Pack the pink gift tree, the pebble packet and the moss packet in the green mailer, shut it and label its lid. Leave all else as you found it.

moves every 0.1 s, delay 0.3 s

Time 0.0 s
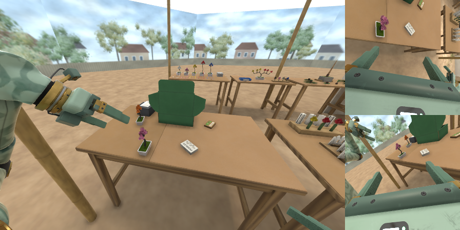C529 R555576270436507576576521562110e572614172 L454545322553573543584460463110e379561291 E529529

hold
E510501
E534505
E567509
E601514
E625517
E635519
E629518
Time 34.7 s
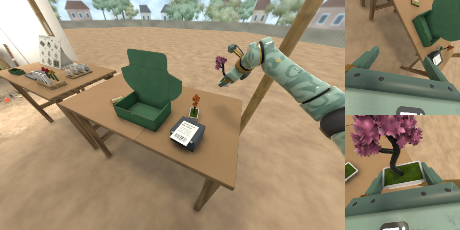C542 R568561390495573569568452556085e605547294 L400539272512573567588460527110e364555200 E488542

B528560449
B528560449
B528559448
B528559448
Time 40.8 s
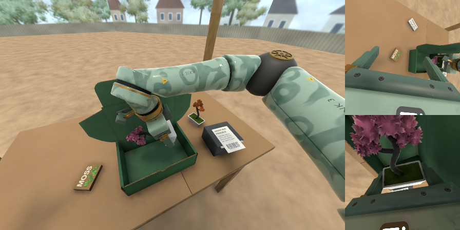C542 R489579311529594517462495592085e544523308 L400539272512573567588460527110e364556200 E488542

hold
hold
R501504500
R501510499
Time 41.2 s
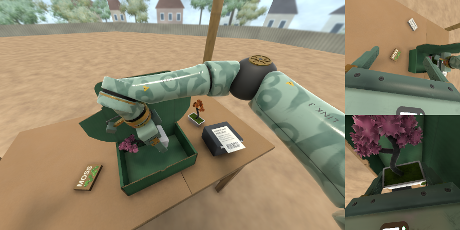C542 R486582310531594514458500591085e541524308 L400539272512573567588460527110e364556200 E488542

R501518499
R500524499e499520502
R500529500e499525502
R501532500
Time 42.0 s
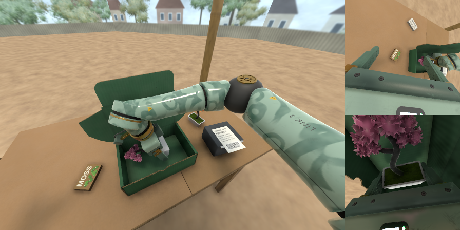C542 R486599310531594514458500591085e540537309 L400539272512573567588460527110e364556200 E488542

R500506499
R500502499500500500513
hold
hold
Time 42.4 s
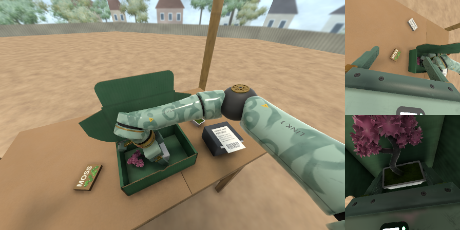C542 R486606310531594514458500591085e540541309 L400539272512573567588460527110e364556200 E488542

R500500500
hold
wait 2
R500491499500501502500 L501504506500501501500
R500481499499502505500 L502509515499502501500
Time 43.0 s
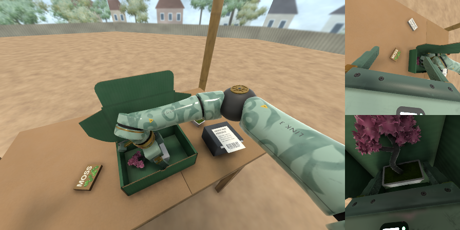C542 R486606310531594514458500591098e540541309 L400539272512573567588460527110e364556200 E488542

R500468499498503509500 L503516525498503502500
R501458497496504513500 L504520533498504503500
R503451494494505518500e536493505 L505523537499505503500
R505451492493507521500e541501503 L506522536499505503500
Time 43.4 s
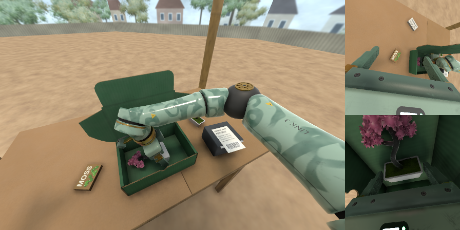C542 R486599309525596512460499592098e544538310 L401543278513574566589462526110e364554200 E488542

R509460490493507520500e541508501 L506519531499504503500e496477510
R512469488494506518500 L505515525499503502500e499497520
R515476485494505517500 L506515526499504502500e501515531
R521480482493505519500 L508519534499506503500
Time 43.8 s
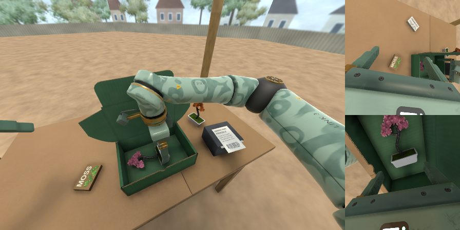C542 R489578306495600502470497595098e560537311 L402553294513577563592468521110e362544203 E488542

R526485481493505518500 L511524541498508504500
R523490485494504515500 L513527546498509504500
R516495489495502509500 L513527546498509505500
R508498494497501504500 L513528545497510505500
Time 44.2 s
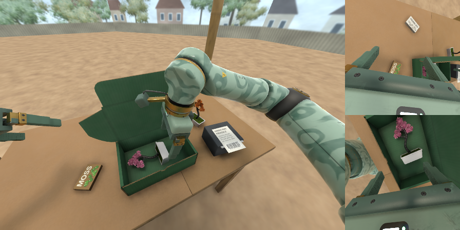C542 R496571299472596496477498597098e579546307 L405561306515579560595471514110e364552219 E488542

L514528546497510506500
L514528545496510507500
L515528545495511508500
L515528545494512509500
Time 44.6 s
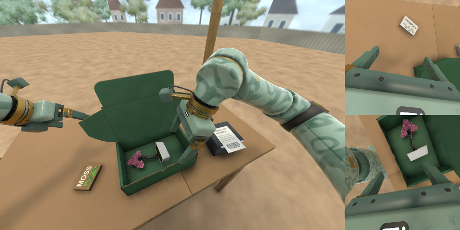C542 R501569297463593493479500598098e586550304 L411573325517583553598479501110e371558238 E488542

L516528544493513511500
L515526540493513511500
L515523535493512509500
L511517526495509506500
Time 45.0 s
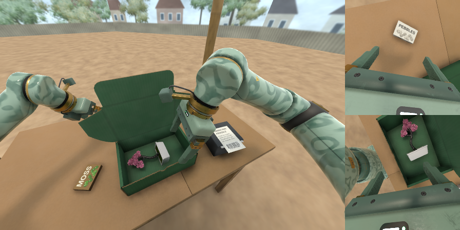C542 R501569297464593492479500598098e586550304 L417586344514590542599491486110e383558257 E488542

L508511518497506504500
L503505509
hold
hold
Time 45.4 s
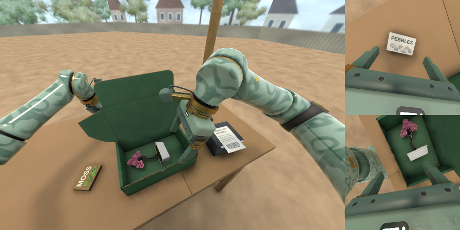C542 R501569297464593492479500598098e586550304 L421593356510594533596499472110e396554270 E488542

L500499499
hold
hold
L500499499
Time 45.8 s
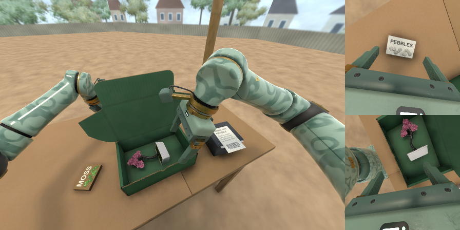C542 R501569297464593492479500598098e586550304 L422594357510594533596500472110e397554270 E488542

hold
L501499499
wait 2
L499504501
L499511502
L499519505500499500500
L500523507
L501522507
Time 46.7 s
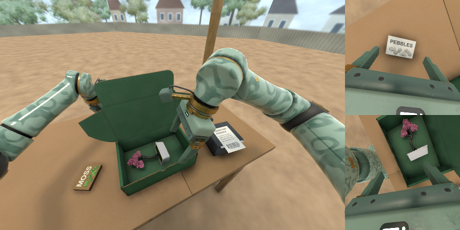C542 R501569297464593492479500598098e586550304 L422597357510594533596499472110e397555270 E488542

L501519506
L501512504
L501506502
hold
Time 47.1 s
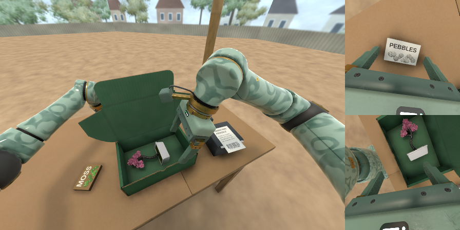C542 R501569297464593492479500598098e586550304 L422606360510594532596499473110e401559272 E488542

hold
L500499499500500500471
hold
hold
L500499500
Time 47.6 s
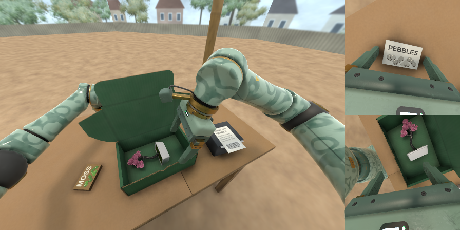C542 R501569297464593492479500598098e586550304 L422607361510594533596500473110e402559272 E488542

hold
L500499500501500500496
hold
hold
L498494498500502500500
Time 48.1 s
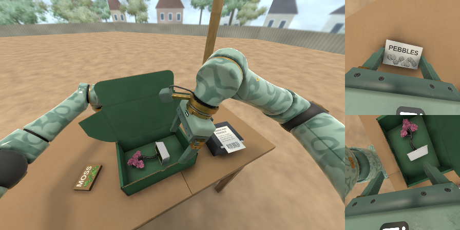C542 R501569297464593492479500598098e586550304 L422607361510594533596500473084e402559272 E488542

L494487497499505501500
L487479495499509501500
L480473492499511500500
L473468490499513500500
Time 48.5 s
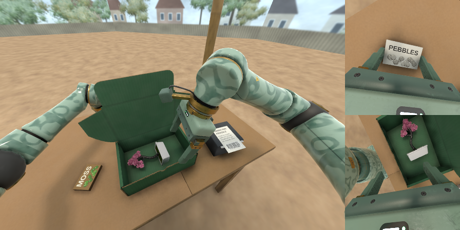C542 R501569297464593492479500598098e586550304 L421605360510594532595500470084e401558272 E488542

L469467489499514501500
L470469489498513501500
L474473490499511501500
L481479492499509501500
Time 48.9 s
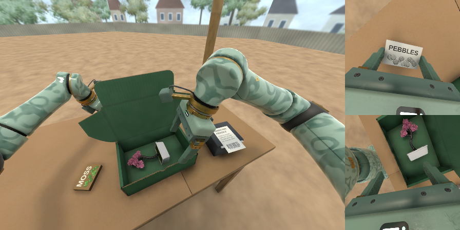C542 R501569297464593492479500598098e586550304 L410593357515595529588500453084e395550270 E488542

L487485495499506501500
L494491497
L498496499500501500500
hold
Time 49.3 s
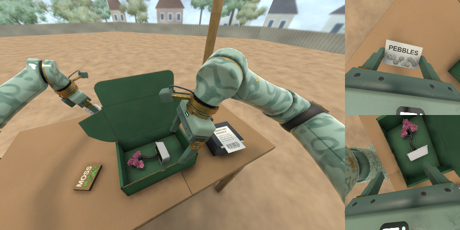C542 R501570297464593492479500598098e586550304 L401584353518595525581500441084e392543269 E488542

hold
L501499499
B495495505
B487486514
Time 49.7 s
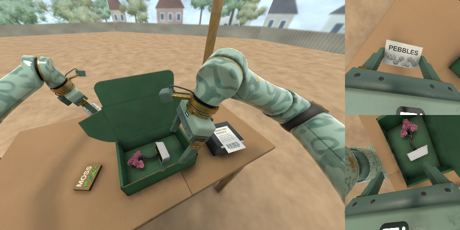C542 R501569297464593492479500598098e586550304 L401584353518595524581500441084e391543269 E488542

R501499498 B477475525
B470465535
B465457541
B463456541
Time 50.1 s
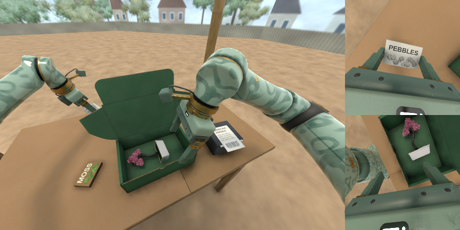C542 R501569297464593492479500598098e586550304 L401584353518595524581500441084e392543268 E488542

B463459539
B467465534
B472471529
B480479520
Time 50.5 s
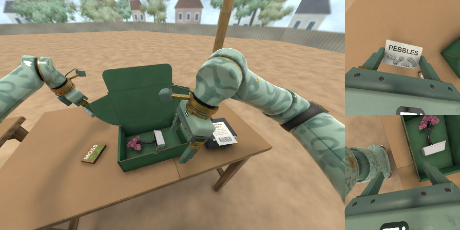C542 R500570297463593492479500598098e585550305 L401583353518595525581500441084e391543269 E488542

B489489511
hold
hold
hold
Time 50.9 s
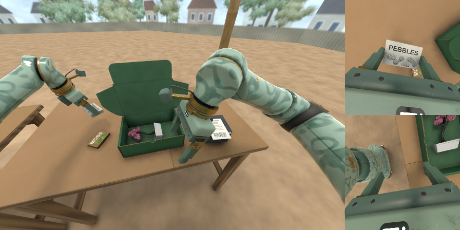C542 R500570297463593492479500598098e585550305 L401583353518595525581501441084e391543269 E488542

hold
hold
hold
L501499498
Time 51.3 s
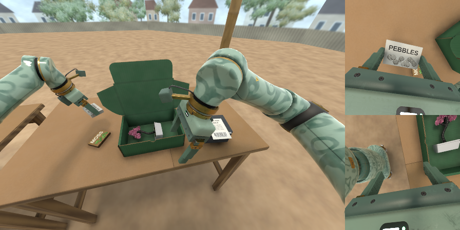C542 R501570297464593492479500598098e586550304 L401584353518595524581500441084e391543269 E488542

L505499492500502500500
L510499483500504500500
L518498472500506499500
L527496464500509499500
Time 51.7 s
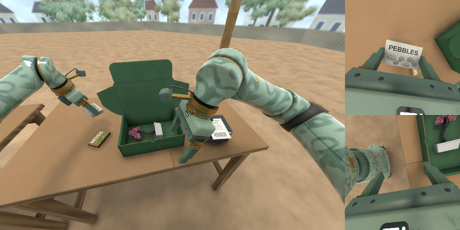C542 R501570297464593492479500598098e586550304 L402584352518595524580500440084e390543268 E488542

L536494461500512499500
L543493462501513498500
L549491467501514498500
L553490474501514498500
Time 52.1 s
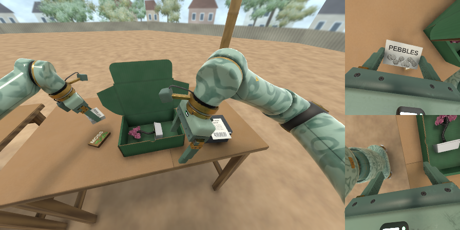C542 R501570297464593492479500598098e586550304 L413582339521595523572500431084e382546259 E488542

L557490483500513498500
L559491491500512498500
L559491498501511498500e527502526
L559492503501511499500e532501528
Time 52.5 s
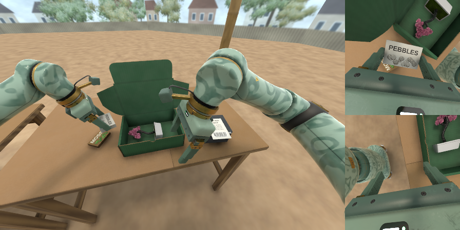C542 R501570297464593492479500598098e586550304 L434579329528594519558500418084e383548260 E488542

L557495508501510500500e537498529
L558497512500509500500
L556499514500508500500
L556502516500509500500
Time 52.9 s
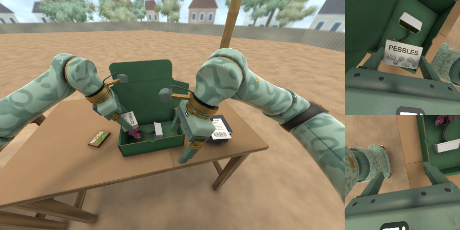C542 R501570297464593492479500598098e586550304 L459577330531594515544500410084e396547271 E488542

L552506516501510500500
L547508515501511500500
L535508511501509500500
L522507506501507500500
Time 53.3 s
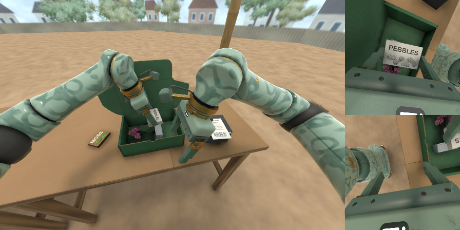C542 R501570297464593492479500598098e586550304 L482578337532594510532499405084e415544281 E488542

L511504503501504499500
hold
hold
hold
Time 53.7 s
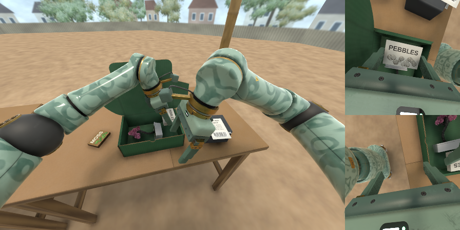C542 R501570297464593492479500598098e586550304 L493581340533594507521500402084e427544284 E488542

hold
L499504499
L499511499
L499519499
L499526499e500519497
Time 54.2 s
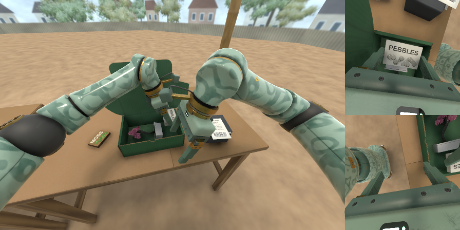C542 R501570297464593492479500598098e586550304 L493583340534594507522500402084e426544284 E488542

L499531499e501522496
L499533500e501521496
L499531500e501519496
L500527500
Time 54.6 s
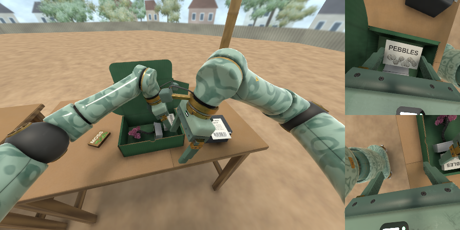C542 R501570297464593492479500598098e586550304 L492593340534594507521500402084e426552283 E488542

L500520499
L500513499
L500508499
L500503500500500500514
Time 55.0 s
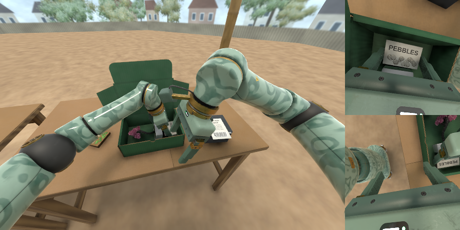C542 R501570297464593492479500598098e586550304 L492604340533594507521500402084e427558281 E488542

hold
L500500499
hold
hold
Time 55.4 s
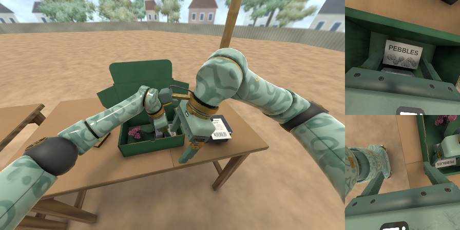C542 R501570297464593492479500598098e586550304 L492607340533594507521500402098e427559281 E488542

hold
L499490499499497500500
L498480498498494500500
L496466495495489499500
L493457491493484499500
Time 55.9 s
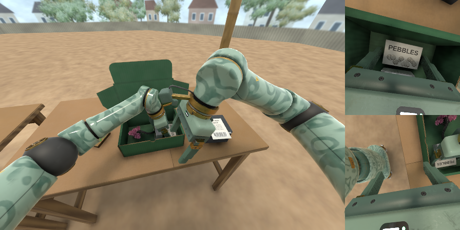C542 R501570297464593492479500598098e586550304 L492607340533594507522500402098e427559281 E488542

L488453487491479500500
L484456483490476500500
L479462479489473500500
L474468476488471500500e475493493
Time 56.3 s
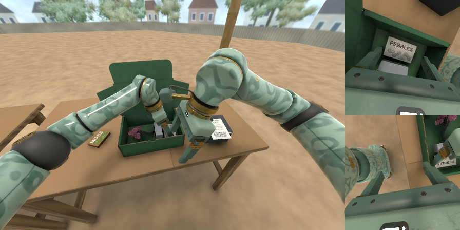C542 R501570297463593492479500598098e586550304 L490592338533594506540492409098e422551282 E488542

L470477476488471501500
L467485477489472501500
L463492478489472501500
L461497480488471501503
